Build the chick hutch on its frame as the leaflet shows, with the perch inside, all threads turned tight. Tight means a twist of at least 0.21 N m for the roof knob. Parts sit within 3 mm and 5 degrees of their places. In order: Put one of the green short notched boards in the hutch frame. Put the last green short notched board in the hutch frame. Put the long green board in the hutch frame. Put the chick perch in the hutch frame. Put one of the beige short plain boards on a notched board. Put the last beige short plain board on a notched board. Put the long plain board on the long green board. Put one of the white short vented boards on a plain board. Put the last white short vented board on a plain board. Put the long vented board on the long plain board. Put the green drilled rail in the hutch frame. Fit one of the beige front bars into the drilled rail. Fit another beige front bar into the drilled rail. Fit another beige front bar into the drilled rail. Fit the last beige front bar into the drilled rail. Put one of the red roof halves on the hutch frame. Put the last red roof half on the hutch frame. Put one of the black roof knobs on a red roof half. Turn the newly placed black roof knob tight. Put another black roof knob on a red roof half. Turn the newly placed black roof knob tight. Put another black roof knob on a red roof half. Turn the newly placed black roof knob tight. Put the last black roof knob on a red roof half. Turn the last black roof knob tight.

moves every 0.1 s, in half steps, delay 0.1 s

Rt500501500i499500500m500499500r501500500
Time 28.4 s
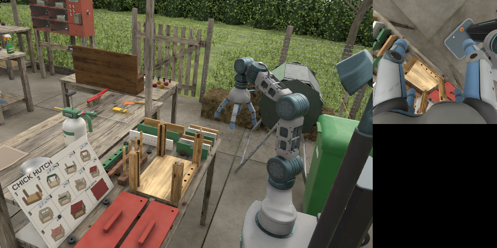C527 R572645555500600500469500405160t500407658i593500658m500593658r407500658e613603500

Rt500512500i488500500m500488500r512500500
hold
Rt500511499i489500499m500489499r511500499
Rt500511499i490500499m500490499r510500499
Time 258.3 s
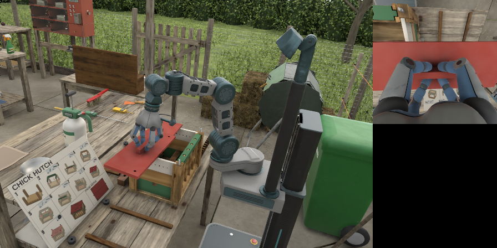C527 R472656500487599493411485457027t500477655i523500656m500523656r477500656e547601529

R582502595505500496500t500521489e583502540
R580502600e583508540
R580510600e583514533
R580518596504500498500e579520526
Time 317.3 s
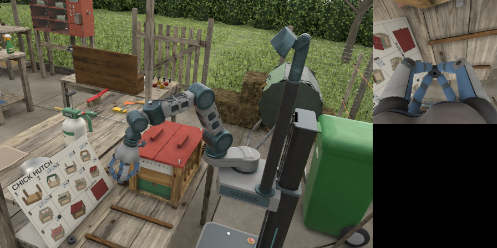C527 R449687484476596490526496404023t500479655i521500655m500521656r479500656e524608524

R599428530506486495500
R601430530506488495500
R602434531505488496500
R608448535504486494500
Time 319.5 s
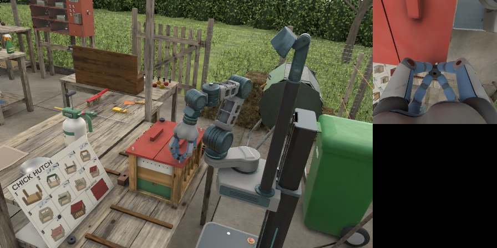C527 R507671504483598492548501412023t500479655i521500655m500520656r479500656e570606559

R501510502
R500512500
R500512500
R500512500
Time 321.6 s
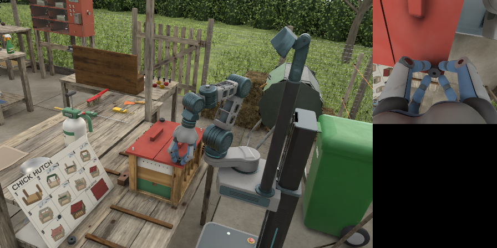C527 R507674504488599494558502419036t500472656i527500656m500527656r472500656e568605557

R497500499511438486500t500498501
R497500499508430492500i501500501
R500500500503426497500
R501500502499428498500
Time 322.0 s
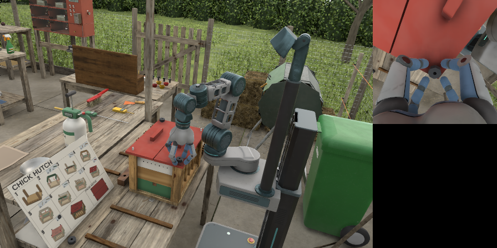C527 R507674504499600500588501453047t500467657i533500657m500533657r467500657e560602552

R500500500498448501500
R500500500500470500500
R500500500500486500500
hold
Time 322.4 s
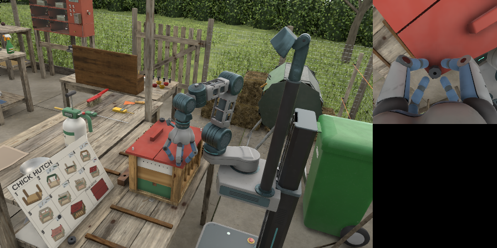C527 R507674504500600500600500491047t500467657i533500657m500533657r467500657e558601554

hold
hold
Rt500505500i494500500m500495500r506500500
Rt500511500i488500500m500489500r512500500
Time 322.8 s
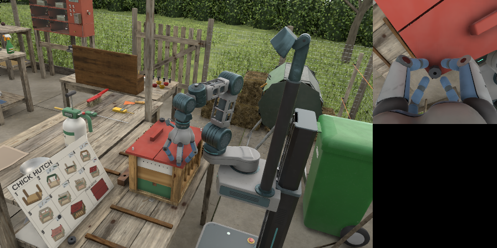C527 R507674504500600500600500493047t500467657i533500657m500533657r467500657e558601554

Rt500511500i488500500m500489500r512500500
Rt500503500i498500500m500498500r502500500
Rt500507497i488500495m500489496r512500495
Rt500516491i474500485m500475486r525500485
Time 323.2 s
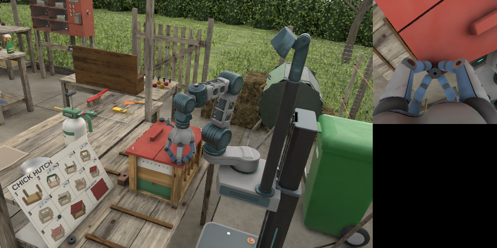C527 R507674504500600500600500493030t500476657i524500658m500524657r476500658e558601554

Rt500525485i463500475m500464476r537500475
Rt500518490i471500482m500473483r528500483
Rt500515493i475500486m500477487r524500487
R500502500
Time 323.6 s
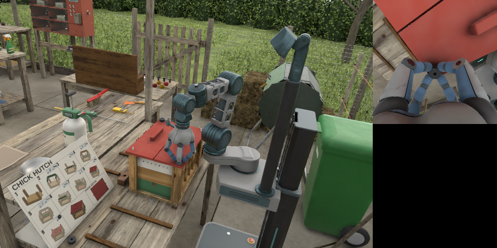C527 R507675504500600500600500493024t500478656i522500656m500521656r479500656e558601554

R500504500
R500504500
Rt500517491i471500483m500473484r528500484
Rt500520489i468500480m500470481r531500480
Rt500522488i465500477m500467478r534500478
R500504500500504500500
R500504500500522500500
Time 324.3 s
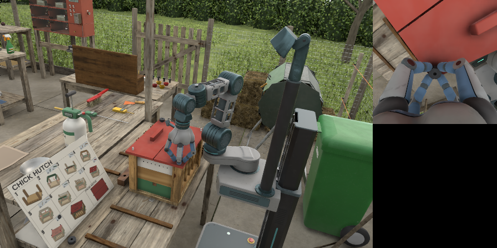C527 R507675504500600500600500492023t500478656i522500656m500521656r479500656e558601554

R500504500500546500500
R500504500502574499500
R500504500502598499500
R500504500500608500500
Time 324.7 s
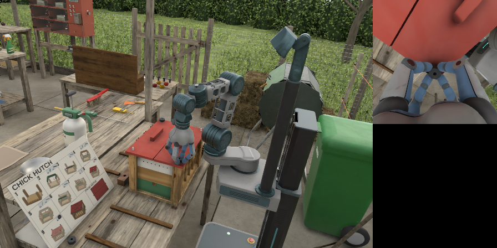C527 R507675504500600500588500453023t500478656i522500656m500521656r479500656e559601553

R500504500500610500500e522504479
R500504500500610500500
R502502499500610500500
R502502499500610500500
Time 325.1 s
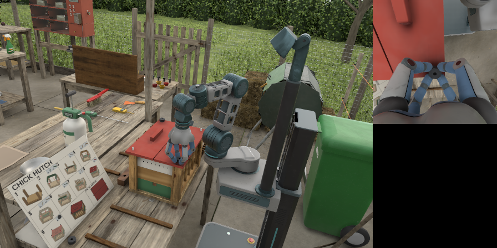C527 R507675504500600500526500403023t500478656i522500656m500521656r479500656e563602549

R500502500500610500500
R500502500500608500500
R502502499500608500500
R502502499499610498500
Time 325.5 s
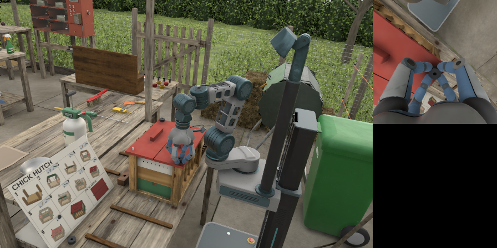C527 R507675504499600500448499415023t500478656i521500656m500521656r479500656e566603544

R502502499499610498500
R502502499502610499500
R502502499502608499500e519500463
R500502500500608500500
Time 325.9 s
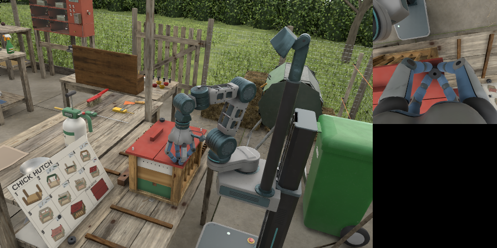C527 R507675504500600500402500480023t500478656i521500656m500521656r479500656e570603539

R500502500500610500500
R500502500500610500500
R499500498500610500500
R499500498500608500500
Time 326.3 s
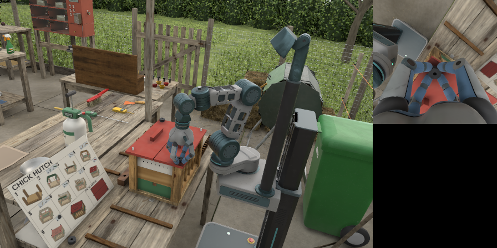C527 R507675504500600500418500558023t500478656i521500656m500521656r479500656e573603531

R499500498500608500500
R499500498500608500500
R499500498501608502500
R499500498501608502500
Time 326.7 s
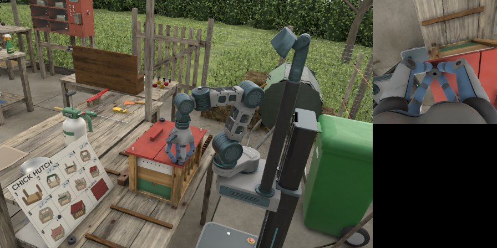C527 R507675504500600500486500599023t500478656i521500656m500521656r479500656e575602525

R499500498500610500500
R499500498500610500500
R497500499500600500500
R498500501500562500500
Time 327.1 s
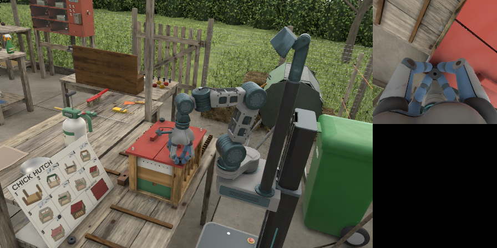C527 R507675504500600500562500578023t500479656i521500656m500521656r479500656e577602519

R498500501500522500500
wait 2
Rt500516491i472499483m500474484r526499484
Rt500506498i490500496m500491496r509500496
R497500499500498500500t500499500i501500500m500501500r499500500
R500500500500492500500t500497500i503500500m500503500r497500500
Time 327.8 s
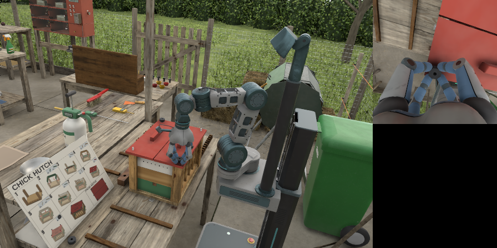C527 R507675504500600500575500566025t500478656i522500657m500522656r478500656e577602518

R500500500500474500500t500495500i505500500m500504500r496500500
R500500500500452500500t500489500i511500500m500510500r489500500
R500500500500426500500t500491501i510500500m500512500
R500500500500404500500m500508501r493500501
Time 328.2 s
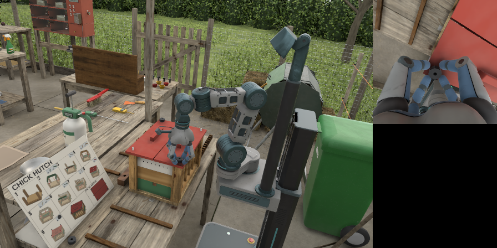C527 R507675504500600500548500588045t500467656i532500657m500532656r469500657e577602520

R500500500500394500500t500498501i502500501m500503501
R501500502500392500500
R501500502500392500500
R500500500499392498500
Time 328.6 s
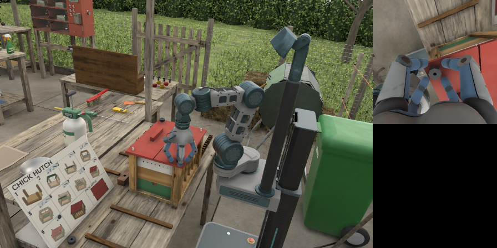C527 R507675504500600501480499598050t500466657i534500658m500535657r466500657e576602524

R498500501499392498500
R498500501500392500500
R500500500500394500500
R502500499499394498500
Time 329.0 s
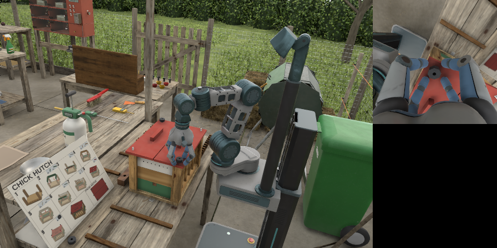C527 R507675504500600501415499552050t500465657i534500658m500535657r466500657e574603530

R500500500499392498500
R501500502500392500500
R501500502500394500500
R500500500500394500500
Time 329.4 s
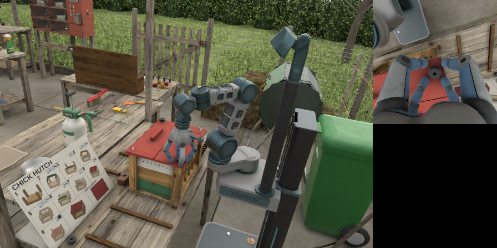C527 R507675504500600500403500475050t500465657i534500658m500535657r466500657e571603537

R498500501499392498500
R500500500499392498500
R500500500500392500500
R500500500500394500500e487498519
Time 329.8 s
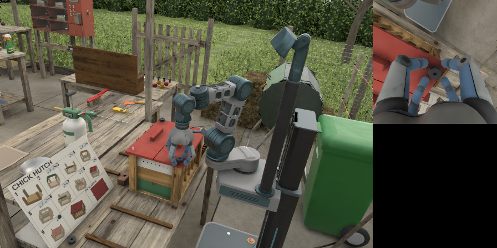C527 R507675504500600500452500412050t500465657i534500658m500535657r466500657e567603543

R500500500500394500500
R500500500500392500500
R500498500500392500500
R500500500499394498500
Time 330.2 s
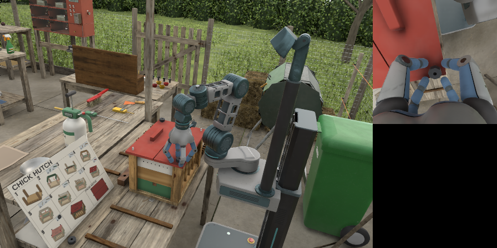C527 R507675504500600500530500405050t500465657i534500658m500535657r466500657e563602548

R500500500499394498500
R498500501498392501500
R501500502498392501500
R501500502500400500500
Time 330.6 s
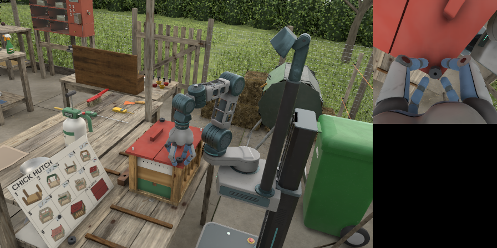C527 R507675504500600500590500456050t500465657i534500658m500535657r466500657e559601552

R500500500500438500500
R500500500500478500500
hold
hold
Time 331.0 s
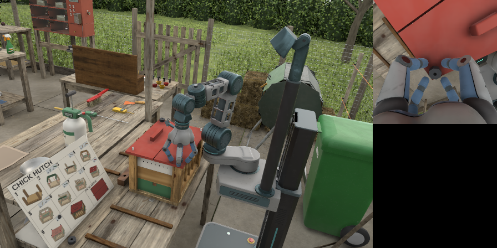C527 R507675504500600500600500493050t500465657i534500658m500535657r466500657e558601554

Rt500505500i493500500m500495500r506500500
Rt500511500i487500500m500488500r512500500
Rt500512500i487500500m500488500r512500500
Rt500510500i494500500m500489500r507500500
Rt500505500m500495500r505500500
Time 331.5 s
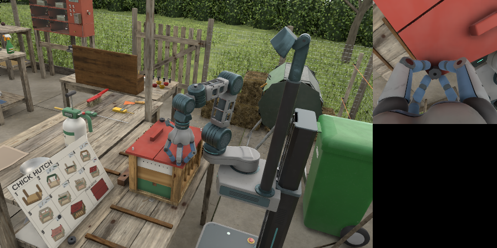C527 R507675504500600500600500493032t500475657i524500658m500526657r475500658e558601554

Rt500504498i491500496m500493497r508500497
Rt500513492i476500487m500479488r522500488
R500500500t500520488i467500480m500469481r531500481
R500498500500504500500t500516491i472500484m500474485r526500485
